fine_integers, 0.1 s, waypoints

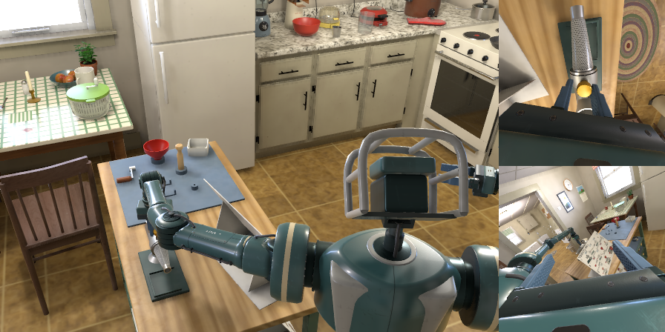R 386 -159 529, 24 97 -7, 93 -25 -28, 110. L 391 685 184, 1 -1 -100, -22 97 -1, 33. Base. Camera -773 149 1248, 83 16 -54, 19 -98 0
38587,-15900,52896,-15363,-8864,-11415,11000,39109,68525,18405,-3521,31127,-137,3281,0,0,0

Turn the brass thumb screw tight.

38588,-15899,52896,-15363,-8864,-11415,11000,39128,68573,18440,-3365,31162,-211,1719,-12,-8,8
